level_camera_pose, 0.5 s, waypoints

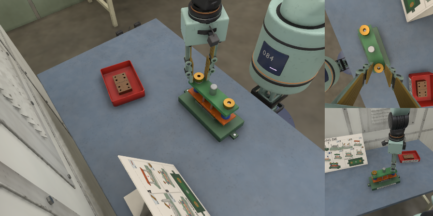R 92 632 601, 0 100 0, -99 0 -13, 46. Base. Camera 790, -5 81 59, 100 6 0
R523658400500600500401500487046 B500500500

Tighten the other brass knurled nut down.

R523658400500600500442500418046
